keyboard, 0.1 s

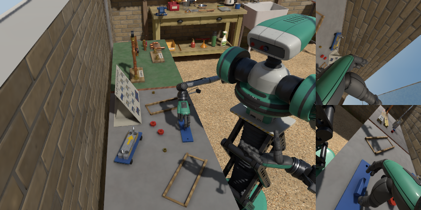R 156 960 1158, 1 100 0, 6 0 -100, 66, tips 15 6 125, 24 87 126, 6 87 126, -10 40 66, -21 39 60. L 337 580 596, -45 -77 46, 84 -54 -8, 96, tips 15 12 123, 21 -106 124, 4 -106 125, -13 -107 122, -28 -104 102. Base. Camera 1028, -1 58 81, 100 2 0

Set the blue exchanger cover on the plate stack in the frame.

R> f2
